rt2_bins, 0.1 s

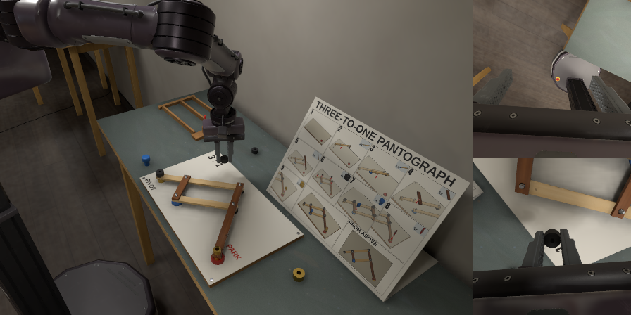R 401 -393 90, 0 1 -100, -69 72 1, 22. L 429 292 355, 0 0 -100, 0 -100 0, 110. Base. Camera -227 -935 704, 63 50 -60, 61 -79 -1

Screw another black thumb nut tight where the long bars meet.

0 124 114 128 128 128 155 255 128 128 128 128 128 128 0 128 128 128
